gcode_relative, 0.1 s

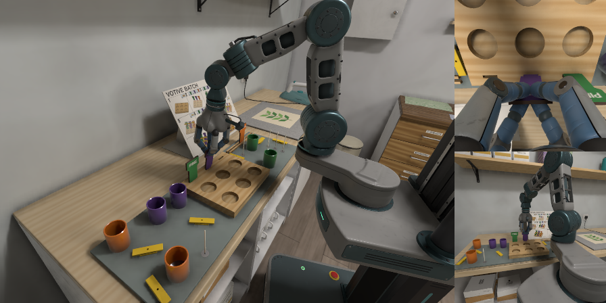R 547 -59 123, 10 -4 -99, 91 41 7, 8, tips 0 -12 157, 13 0 157, 0 15 157, -16 0 157. Camera 357 580 520, 17 -84 -52, -97 -23 5

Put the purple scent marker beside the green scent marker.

G91 G1 X2.5 Y-0.9 Z-1.6 A0.5 B1.3 C-0.1 S0.0
